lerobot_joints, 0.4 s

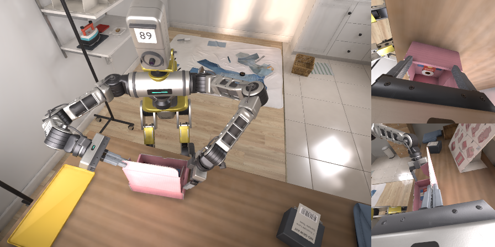R joints 84 48 -56 91 -60 69 -33, 501 -104 265, 18 85 -50, 98 -21 -2, 2. L joints 118 37 -126 91 -41 61 112, 466 119 83, -9 -43 -90, 98 -20 0, 100. Torso joints 246. Base. Camera 834 91 850, -65 3 -76, 5 100 0
{"right_j1.pos": 84.2, "right_j2.pos": 47.5, "right_j3.pos": -56.4, "right_j4.pos": 90.8, "right_j5.pos": -59.8, "right_j6.pos": 69.2, "right_j7.pos": -33.3, "right_grip.pos": 2, "left_j1.pos": 118.4, "left_j2.pos": 36.7, "left_j3.pos": -126.2, "left_j4.pos": 91.2, "left_j5.pos": -41.3, "left_j6.pos": 60.9, "left_j7.pos": 111.6, "left_grip.pos": 90, "t1.pos": 245.9, "forward.pos": 0.0, "left.pos": 0.0, "turn_left.pos": 0.0}

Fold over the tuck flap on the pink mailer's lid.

{"right_j1.pos": 83.8, "right_j2.pos": 48.3, "right_j3.pos": -56.0, "right_j4.pos": 92.6, "right_j5.pos": -61.2, "right_j6.pos": 67.9, "right_j7.pos": -35.1, "right_grip.pos": 0, "left_j1.pos": 117.5, "left_j2.pos": 36.1, "left_j3.pos": -127.3, "left_j4.pos": 91.6, "left_j5.pos": -42.8, "left_j6.pos": 59.1, "left_j7.pos": 112.0, "left_grip.pos": 90, "t1.pos": 244.7, "forward.pos": 0.0, "left.pos": 0.0, "turn_left.pos": 0.0}
